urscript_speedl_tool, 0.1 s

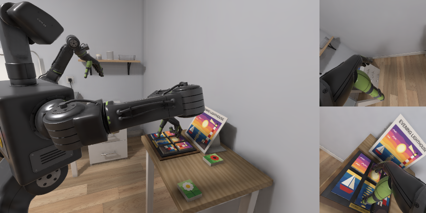R 58 404 770, -12 99 -5, 93 13 35, 90, tips 15 -6 124, 24 99 126, 6 99 126, -10 41 66, -21 39 60. L -418 141 1056, 0 100 0, -59 0 -81, 96, tips 15 12 123, 21 -106 124, 4 -106 125, -13 -107 122, -28 -104 102. Base. Camera 447, 1 30 95, 100 -3 0

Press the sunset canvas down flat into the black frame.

speedl(in_tool([0.000, 0.000, 0.000, 0.00, 0.00, 0.00]), a=5) # right
rq_move(18) # right
set_thumb([0.000, 0.000, 0.000]) # right
set_index([0.000, 0.000, 0.000]) # right
set_middle([0.009, -0.004, -0.002]) # right
set_ring([0.000, 0.000, 0.000]) # right
set_little([0.000, 0.000, 0.000]) # right
speedl(in_tool([0.000, 0.000, 0.000, 0.00, 0.00, 0.00]), a=5) # left
rq_move(0) # left
set_thumb([0.000, 0.000, 0.000]) # left
set_index([0.000, 0.000, 0.000]) # left
set_middle([0.000, 0.000, 0.000]) # left
set_ring([0.000, 0.000, 0.000]) # left
set_little([0.000, 0.000, 0.000]) # left
set_base([0.000, 0.000, 0.00])
